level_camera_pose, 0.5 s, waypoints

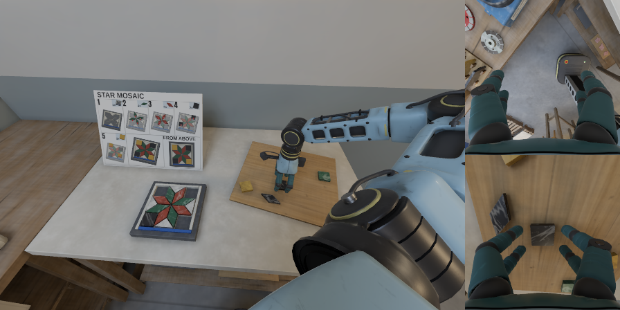R 181 544 425, 0 100 0, 19 0 98, 57, tips 18 -37 131, 19 36 131, -19 36 131, -19 -37 131. L -531 285 -132, 0 100 0, 77 0 64, 112, tips 19 66 131, 19 -66 131, -19 -66 131, -19 66 131. Base. Head -40 44. Camera 1443, 0 70 72, 100 0 0
R545636356500600500519500598057t500500500i500500500m500500500r500500500 L367571217500600500577500564112t500500500i500500500m500500500r500500500 B500500500 E500500

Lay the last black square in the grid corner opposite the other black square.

R546638357500600500519500598039t500510500i500491500m500491500r500509500 B500501501
